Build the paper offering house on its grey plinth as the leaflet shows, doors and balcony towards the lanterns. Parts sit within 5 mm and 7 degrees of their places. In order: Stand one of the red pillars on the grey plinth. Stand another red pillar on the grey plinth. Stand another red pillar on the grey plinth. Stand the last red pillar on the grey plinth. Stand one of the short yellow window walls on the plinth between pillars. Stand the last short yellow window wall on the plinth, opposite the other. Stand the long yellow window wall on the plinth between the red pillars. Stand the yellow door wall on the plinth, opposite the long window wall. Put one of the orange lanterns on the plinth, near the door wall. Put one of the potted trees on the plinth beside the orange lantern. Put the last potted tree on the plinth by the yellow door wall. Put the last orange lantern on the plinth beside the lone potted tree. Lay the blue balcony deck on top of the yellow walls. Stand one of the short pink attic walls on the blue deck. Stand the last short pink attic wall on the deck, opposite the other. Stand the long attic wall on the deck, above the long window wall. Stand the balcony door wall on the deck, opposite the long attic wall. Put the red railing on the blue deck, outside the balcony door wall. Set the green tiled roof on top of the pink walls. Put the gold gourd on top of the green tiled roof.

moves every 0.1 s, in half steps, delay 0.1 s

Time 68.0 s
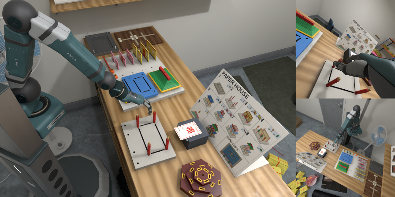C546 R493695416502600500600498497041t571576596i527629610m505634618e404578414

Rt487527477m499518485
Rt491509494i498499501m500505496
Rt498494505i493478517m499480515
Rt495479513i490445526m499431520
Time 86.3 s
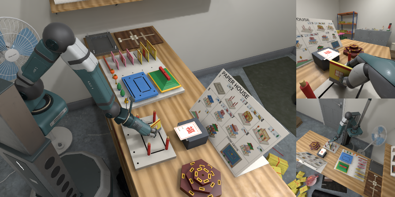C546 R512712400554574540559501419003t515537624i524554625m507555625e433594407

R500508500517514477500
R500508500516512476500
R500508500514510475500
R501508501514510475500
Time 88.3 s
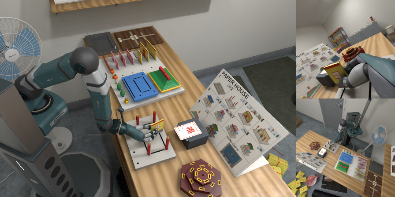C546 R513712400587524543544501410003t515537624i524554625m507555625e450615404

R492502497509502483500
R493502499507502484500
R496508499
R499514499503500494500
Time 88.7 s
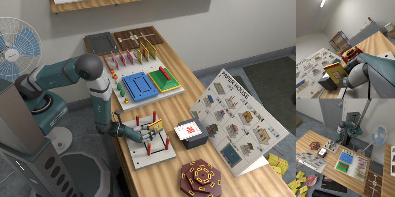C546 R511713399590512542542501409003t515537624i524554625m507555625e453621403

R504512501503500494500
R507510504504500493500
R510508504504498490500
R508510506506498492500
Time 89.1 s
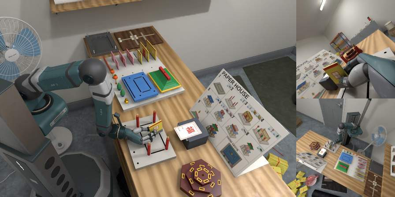C546 R512715400590506543543501410003t516537624i524554625m507555625e455627403

R506506503
hold
R500494500
R500488500
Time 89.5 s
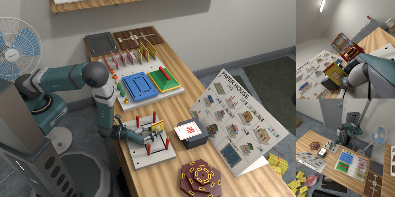C546 R513715400590503543543501410003t516537624i524554625m507555625e456628403

R500488500499500499500
hold
hold
hold
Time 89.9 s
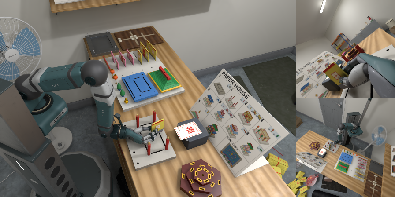C546 R513714401590502543543501410003t516537624i524554625m507555625e456627403

R500480500
R500456497
R500428492500502500500
R499410482500504500500
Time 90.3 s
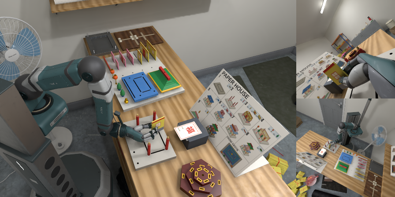C546 R513705400590503543543501410003t516537624i524554625m507555625e452618404

R499418456500510500500
R497444432500514500500
R497494418500516500500
R497542418500516500500
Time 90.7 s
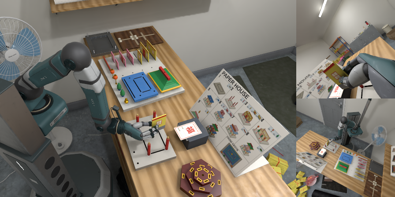C546 R513694387594503534534501406003t516537624i524554625m507555625e444608399

R497578438500512500500
R497590460500508500500
R497580480
R497558489
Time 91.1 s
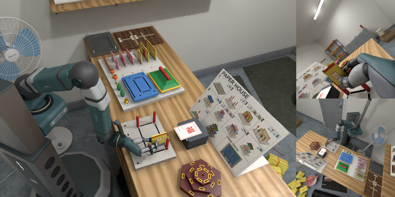C546 R513711378596503528528501404003t516537624i524554625m507555625e451624392

R497530494
hold
hold
R500498500
hold
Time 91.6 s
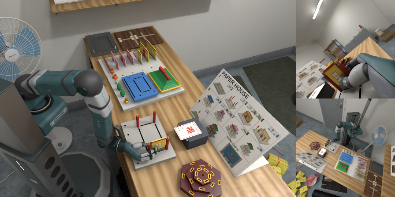C546 R513715377596503528528501404003t516537624i524554625m507555625e452628391

R500500500500500500500
R500500500
hold
R501504501
R501512501
R500518500
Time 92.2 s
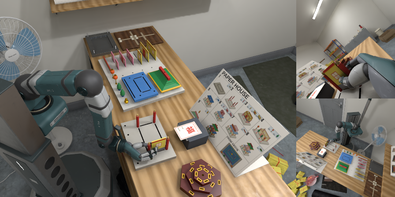C546 R513716377596503528528501404003t516537624i524554625m507555625e453629391

R500520500
R500518500
hold
hold
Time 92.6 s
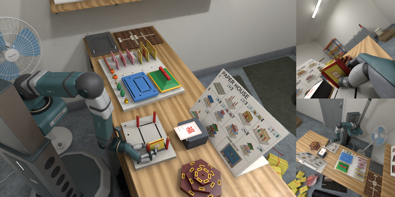C546 R513719378596505529529501404003t515537624i524554625m507555626e454630391

hold
hold
hold
R497496483
R497486483
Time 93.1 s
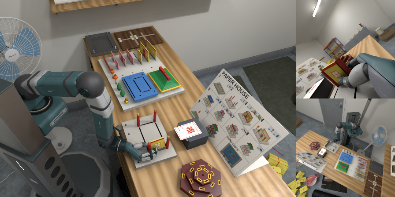C546 R513718379595505529529501404003t515537624i524555625m507556626e454630392

R496480484
R496480490
R497486494
hold
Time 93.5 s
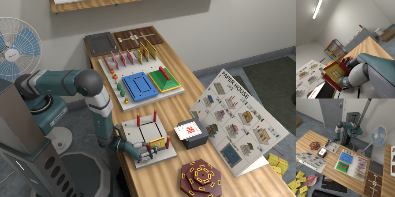C546 R513715377596503528528501404003t515537624i524554625m507555625e452627391

hold
hold
R500482500
R500460500
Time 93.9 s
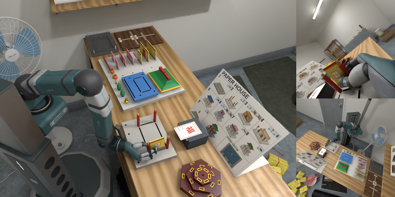C546 R513713377596503528528501404003t515537624i524554625m507555625e452626391

R500432500
R501418501500500503500
R504442504499498507500
R506486506497498511500
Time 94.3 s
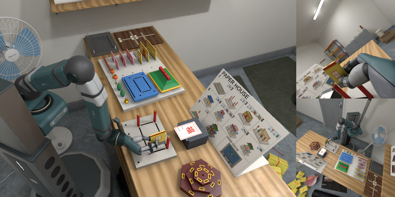C546 R513699377596505528528501404003t515537624i524554625m507555625e445612394

R506540506499498510500
R504574504499498507500
R501574501
R500554500
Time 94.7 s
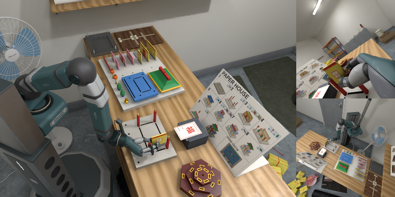C546 R514711378595511529529502404003t515537624i524554625m507555625e449620393

R499528499
hold
hold
hold
R499500501
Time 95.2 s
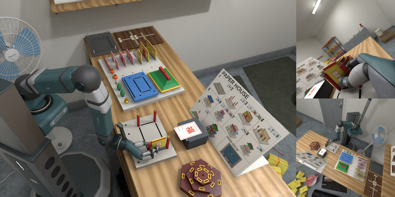C546 R514715378595511529529502404003t515537624i524554625m507555625e451624392

hold
R499502501
R499504501
R500508500
R500510500
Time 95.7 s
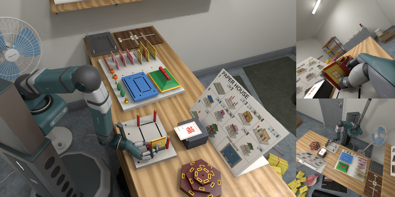C546 R514716378595511529529502404003t515537624i524554625m507555625e451625392

R500508500
hold
hold
hold
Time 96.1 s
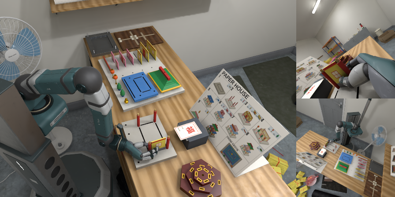C546 R514717378595511529529502404003t515537624i524554625m507555625e452626392

R500504500
R500510500
R500512500
R500512500
hold
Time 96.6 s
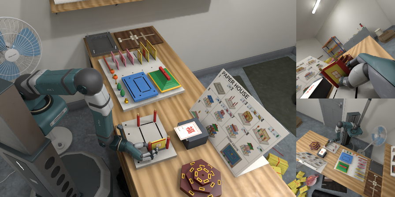C546 R514719378595511529529501404003t515537624i524554625m507555625e453628392

hold
hold
Rt500501500
Rt501500500i500500501m500499500
Rt500498500i500502500m500502500
